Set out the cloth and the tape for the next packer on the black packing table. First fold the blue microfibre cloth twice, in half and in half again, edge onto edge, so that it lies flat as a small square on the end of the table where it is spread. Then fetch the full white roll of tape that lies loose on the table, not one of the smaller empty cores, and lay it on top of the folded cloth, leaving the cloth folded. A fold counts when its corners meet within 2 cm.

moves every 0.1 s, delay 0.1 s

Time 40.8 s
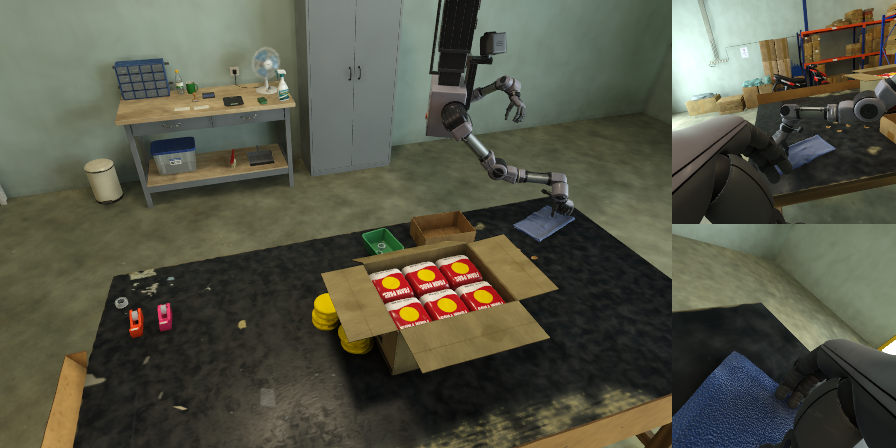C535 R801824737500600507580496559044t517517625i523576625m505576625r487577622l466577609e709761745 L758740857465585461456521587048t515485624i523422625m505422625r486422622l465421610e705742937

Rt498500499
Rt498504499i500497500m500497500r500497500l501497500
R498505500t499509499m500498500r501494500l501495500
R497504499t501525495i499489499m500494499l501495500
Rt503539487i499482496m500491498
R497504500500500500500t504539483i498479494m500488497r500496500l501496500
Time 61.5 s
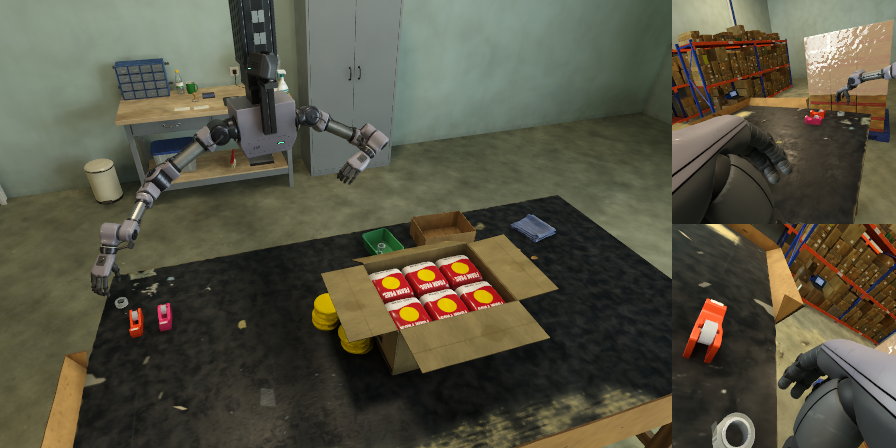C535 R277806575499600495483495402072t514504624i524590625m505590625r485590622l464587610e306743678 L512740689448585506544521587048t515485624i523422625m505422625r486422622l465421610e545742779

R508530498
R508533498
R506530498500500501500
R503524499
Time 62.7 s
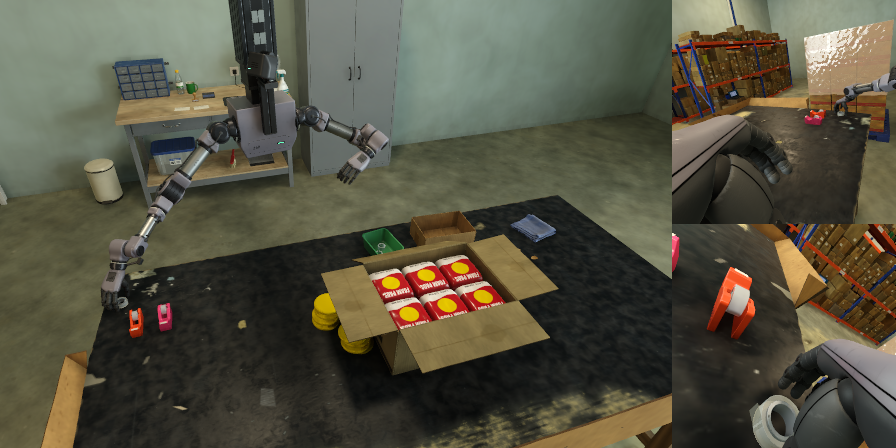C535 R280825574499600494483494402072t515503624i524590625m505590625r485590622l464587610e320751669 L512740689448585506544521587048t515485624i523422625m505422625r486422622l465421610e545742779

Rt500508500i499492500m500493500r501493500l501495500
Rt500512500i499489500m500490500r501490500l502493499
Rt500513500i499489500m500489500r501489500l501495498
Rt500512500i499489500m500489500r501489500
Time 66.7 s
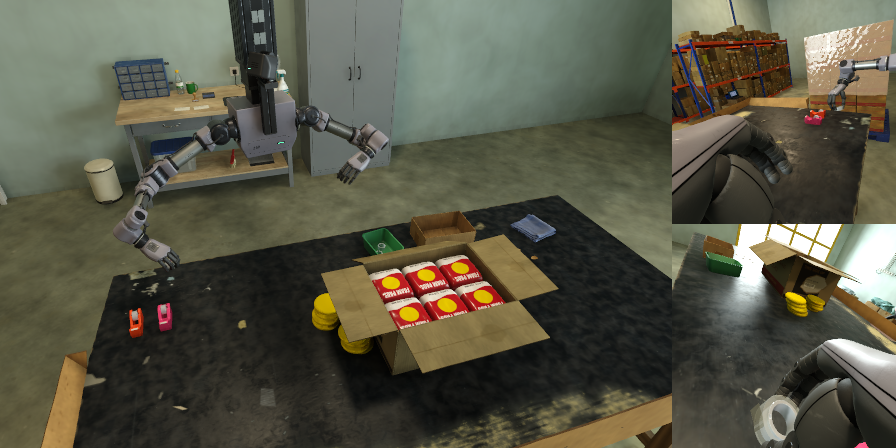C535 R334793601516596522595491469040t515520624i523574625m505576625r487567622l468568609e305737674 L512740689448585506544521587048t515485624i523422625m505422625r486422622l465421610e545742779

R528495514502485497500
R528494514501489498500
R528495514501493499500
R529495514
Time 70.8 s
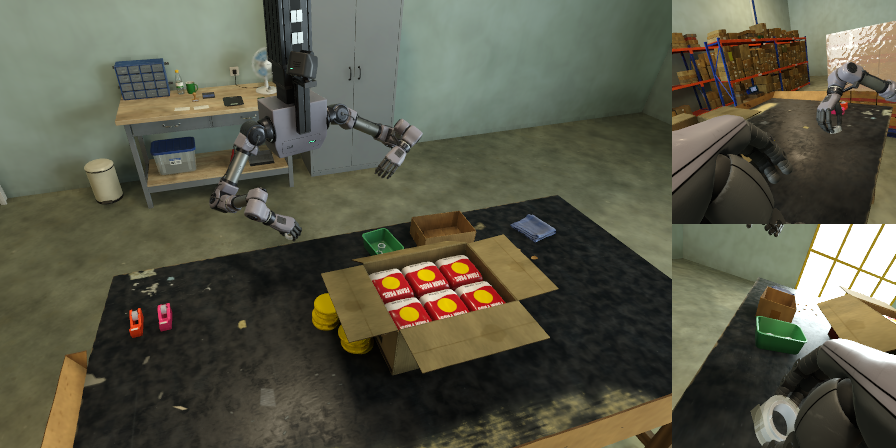C535 R461784639511595529599488501040t514520624i523574625m505576625r487567622l468568609e380769677 L562740703448585500534521592048t515485624i523422625m505422625r486422622l465421610e585742797

B526557524
Rt507541484 B527560526
B529564527
B530566528
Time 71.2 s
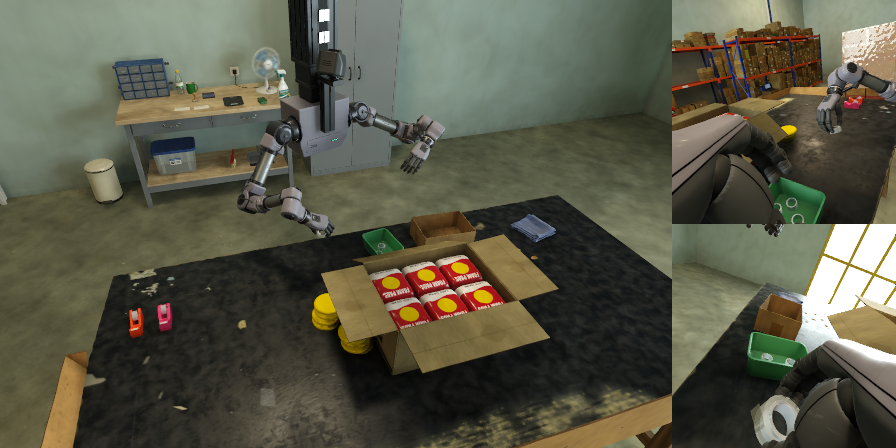C535 R497784644509595530599488508040t515520624i523574625m505576625r487567622l468568609e413769676 L593740716448585496527521594048t515485624i523422625m505422625r486422622l465421610e608742810

B531568529
B531567529
B532570530
B532570529
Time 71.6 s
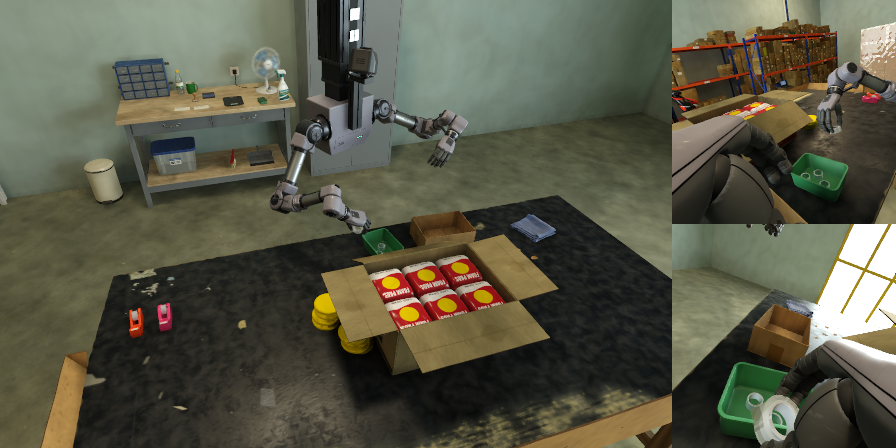C535 R538784652507595531598488517040t515520624i523574625m505575625r487567622l468568609e451769677 L628740732448585491519521596048t515485624i523422625m505422625r486422622l465421610e635742828

B532571530
B532570530
B531569529
B531569529
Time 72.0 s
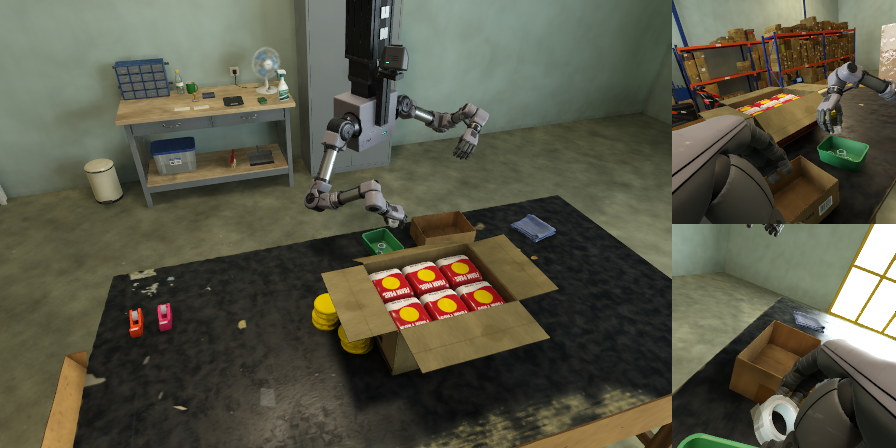C535 R579784665504595531596488525040t515520624i523574625m505575625r487567622l468568609e491769682 L661740752449585487510521597048t515485624i523422625m505422625r486422622l465421610e660742848

B531567528
B530565528
B529563527
B528561526
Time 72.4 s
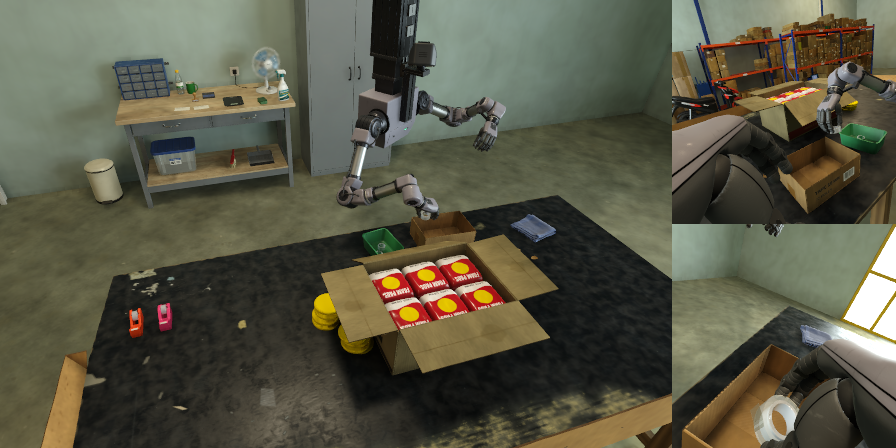C535 R617784680501595531594488533040t515520624i523574625m505575625r487567622l468568609e527769690 L692740774451585483502521598048t515485624i523422625m505422625r486422622l465421610e682742870

B527559525
B526557524
B525553523
B524550522
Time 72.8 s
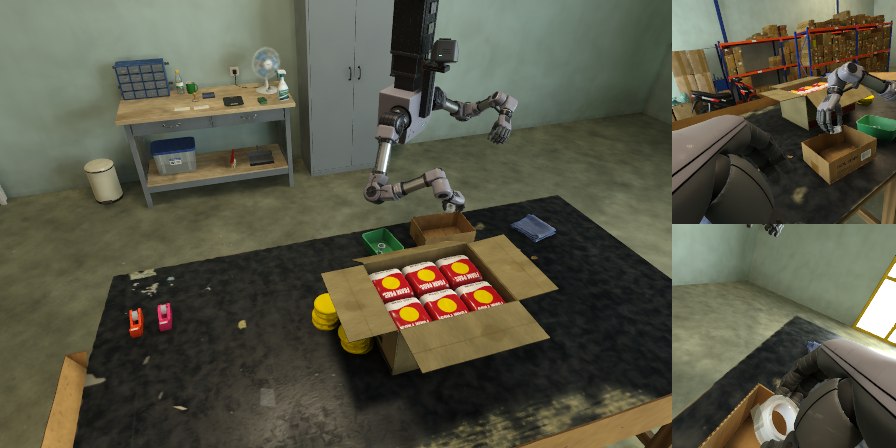C535 R652784698499595531591488541040t515520624i523574625m505575625r487567622l468568609e558769699 L719740797452585479494521598048t515485624i523422625m505422625r486422622l465421610e700742889

B521546519
B520543518
B518539516
B516533515
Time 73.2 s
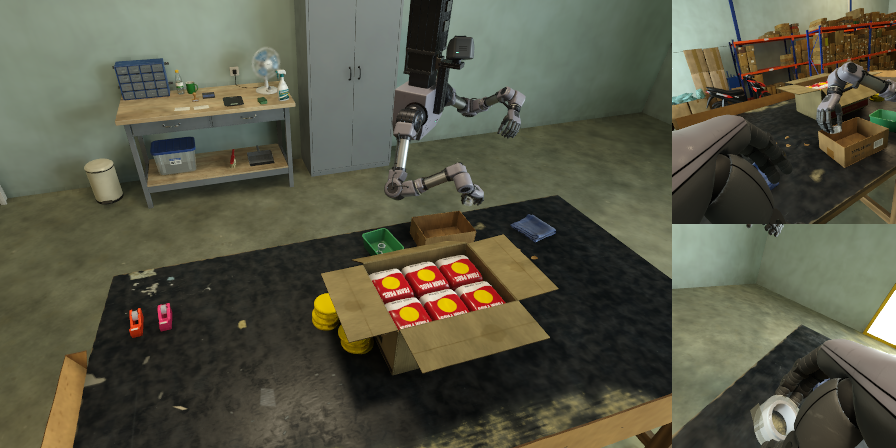C535 R672784709497595531589488545040t515520624i523574625m505575625r487567622l468568609e581769707 L734740812453585477490521597048t515485624i523422625m505422625r486422622l465421610e712742905

B514529513
B512525511
B510521509
B508516506
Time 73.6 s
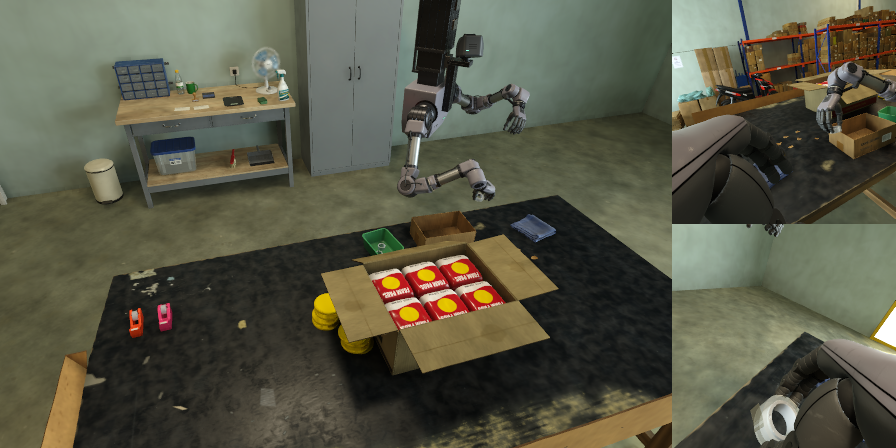C535 R685784718496595531587488548040t515520624i523574625m505575625r487567622l468568609e595769713 L744740822454585475487521597048t515485624i523422625m505422625r486422622l465421610e719742915

B505511504
B503506503
hold
hold
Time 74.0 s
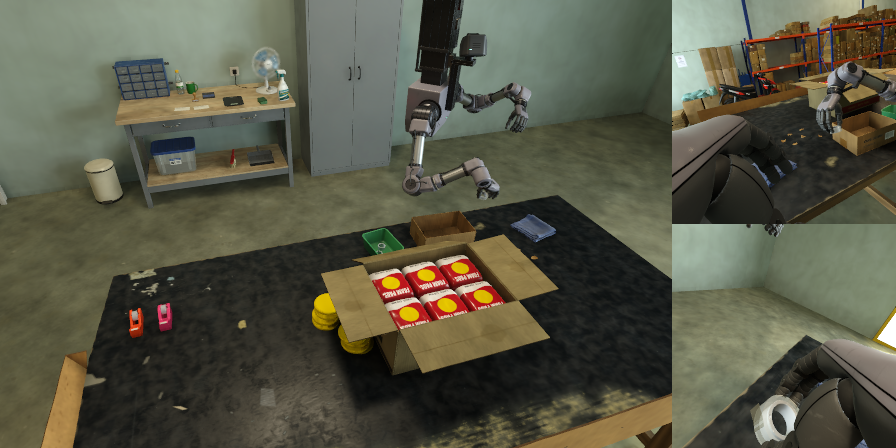C535 R689784720496595531587488549040t515520624i523574625m505575625r487567622l468568609e599769715 L747740825454585475486521597048t515485624i523422625m505422625r486422622l465421610e721742918

Rt505541484
hold
hold
R510501498499500500500
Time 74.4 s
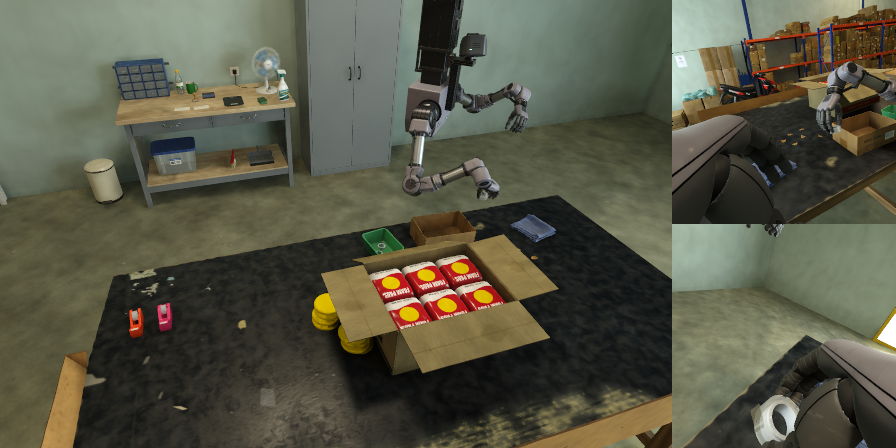C535 R689784720496595531587488549040t514520624i523574625m505576625r487567622l468568609e598769714 L746740825454585475486521597048t515485624i523422625m505422625r486422622l465421610e721742918

R521503496497501499500
R535505495496501498500
R544507493495501498500
R549508493494501499500
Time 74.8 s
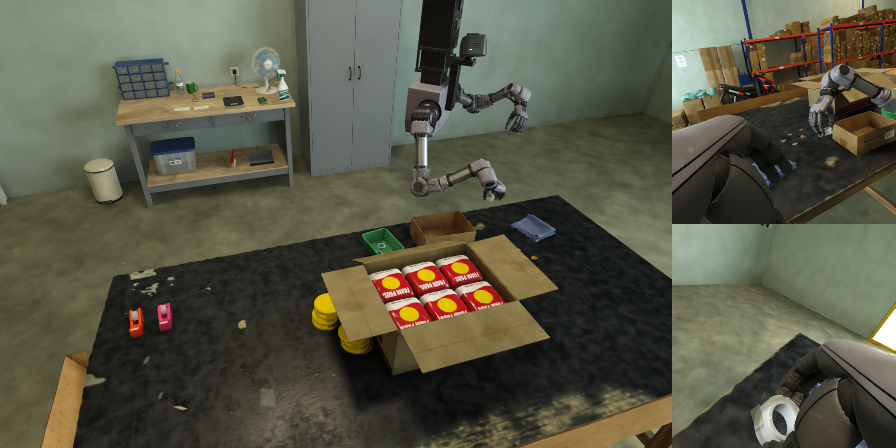C535 R702786717498596527587488548040t514520624i523574625m505576625r487567622l468568609e617776724 L746740825454585475486521597048t515485624i523422625m505422625r486422622l465421610e721742918

R548509493493501499500
R548511493493501498500
R548512493493501498500
R548514492493501498500
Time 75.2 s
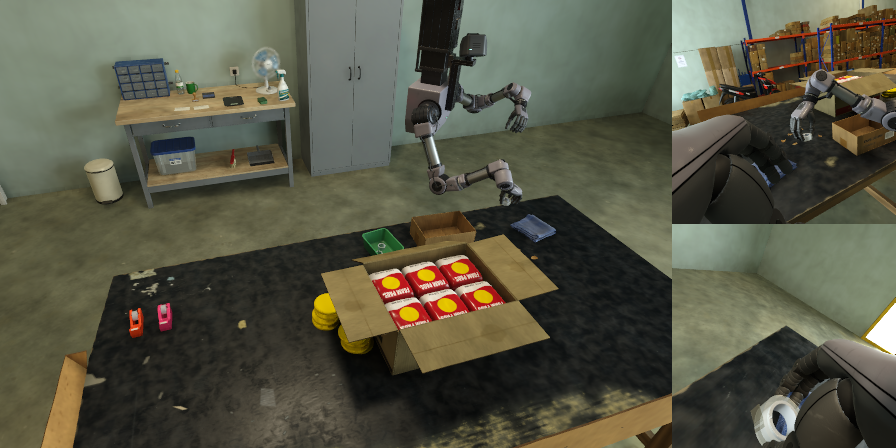C535 R722791714500598519587491548040t514520624i523574625m505576625r487567622l468568609e642776735 L746740825454585475486521597048t515485624i523422625m505422625r486422622l465421610e721742918

R546516492493501498500
R545519492493501498500
R544522493493502498500
R543526493493502498500
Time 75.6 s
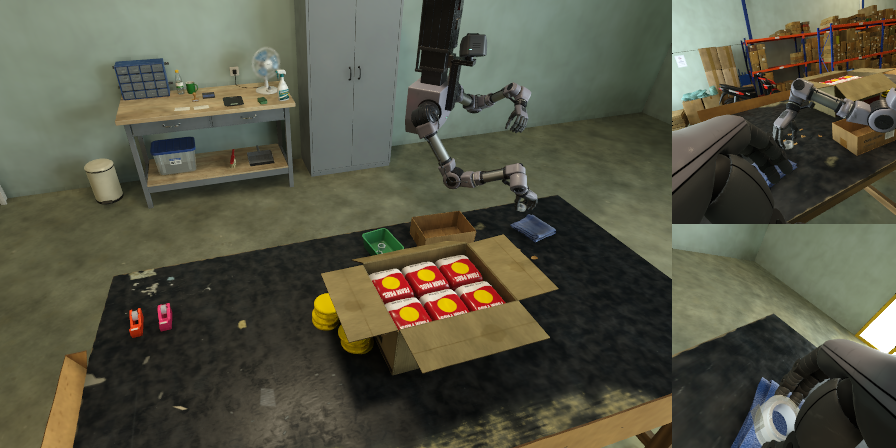C535 R742799711503599510588493547040t514520624i523574625m505576625r487567622l468568609e658769739 L746740825454585475486521597048t515485624i523422625m505422625r486422622l465421610e721742918

R538529493493501498500
R531532494494501498500
R522531495496501498500
R514530497
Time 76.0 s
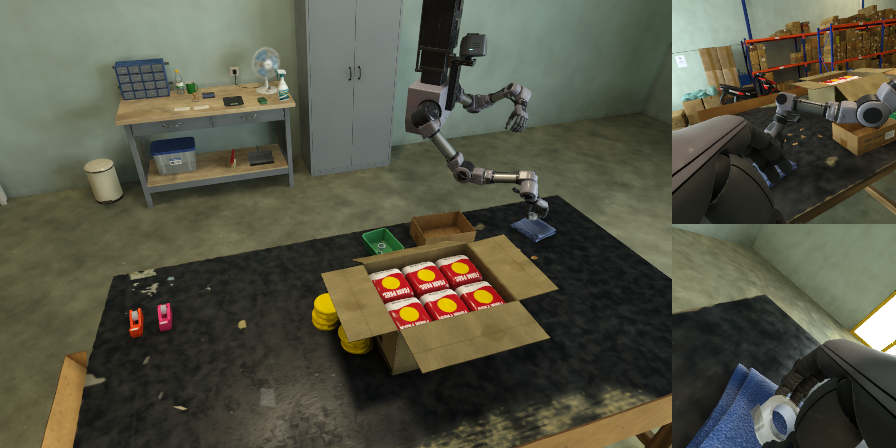C535 R755811709504600504588495547040t514520624i523574625m505576625r487567622l468568609e668762740 L746740825454585475486521597048t515485624i523422625m505422625r486422622l465421610e721742918

R508525497
R504520498
R502515498
R500508499
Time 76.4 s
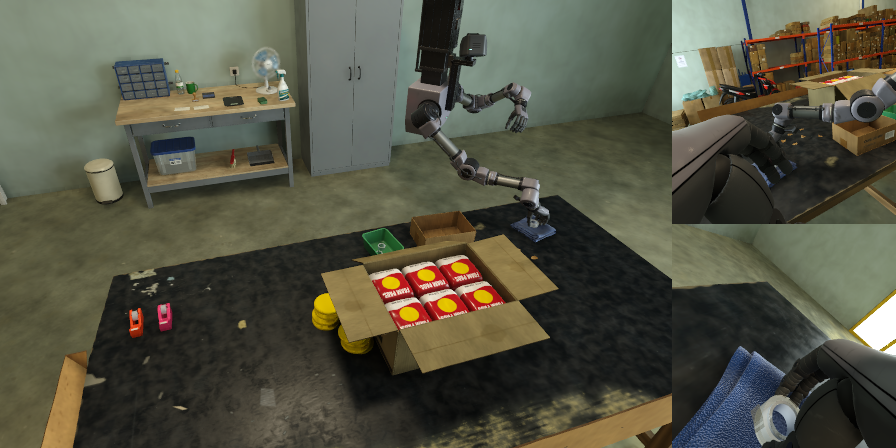C535 R757820708505600503588494546040t514520624i523574625m505576625r487567622l468568609e671758738 L746740825454585475486521597048t515485624i523422625m505422625r486422622l465421610e721742918

hold
Rt505543482i498472492m500482495r500497500l501497500
R500500500
Rt505542484i498474493m500485496r500498500
